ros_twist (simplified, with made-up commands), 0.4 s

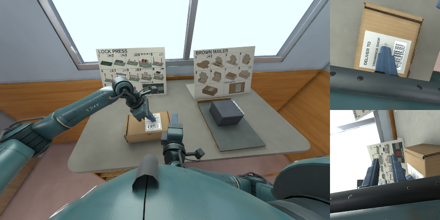R 386 -83 139, 98 -20 -10, -10 1 -100, 25. L 447 7 79, 1 -43 -90, -100 -2 -1, 0. Base. Head -7 46. Camera 108 -10 486, 69 -8 -72, -12 -99 0

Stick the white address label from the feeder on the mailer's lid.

right_twist: {linear: {x: 0.000, y: 0.000, z: 0.000}, angular: {x: 0.00, y: 0.00, z: 0.00}}
right_gripper: {position: 0.025}
left_twist: {linear: {x: -0.054, y: 0.001, z: 0.045}, angular: {x: 0.00, y: 0.00, z: 0.00}}
left_gripper: {position: 0.000}
cmd_vel: {linear: {x: 0.000, y: 0.000}, angular: {z: 0.000}}
head: {pan: 0.00, tilt: 0.00}
